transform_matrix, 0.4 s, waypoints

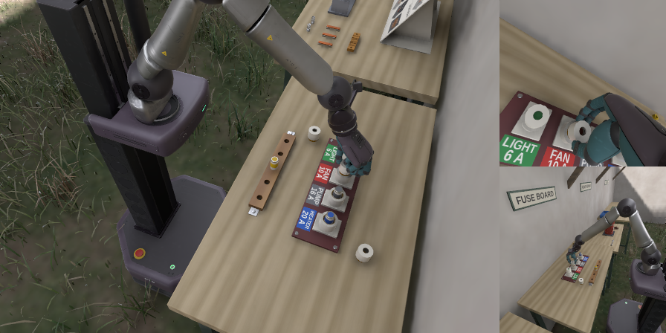R 604 42 75, -17 4 -98, 96 -20 -18, 29, tips 14 25 124, 24 68 125, 6 69 124, -10 43 56, -22 42 51. Base. Camera 583 -614 848, -23 57 -79, 93 37 0
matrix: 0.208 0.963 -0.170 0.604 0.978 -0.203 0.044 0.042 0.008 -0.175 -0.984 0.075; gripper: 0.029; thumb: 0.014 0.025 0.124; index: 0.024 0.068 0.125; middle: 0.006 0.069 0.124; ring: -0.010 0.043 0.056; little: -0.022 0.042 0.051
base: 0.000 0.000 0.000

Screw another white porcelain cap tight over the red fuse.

matrix: 0.962 0.267 -0.048 0.603 0.272 -0.949 0.162 0.043 -0.003 -0.169 -0.986 0.075; gripper: 0.014; thumb: 0.018 0.044 0.118; index: 0.022 0.058 0.122; middle: 0.006 0.060 0.122; little: -0.021 0.041 0.052
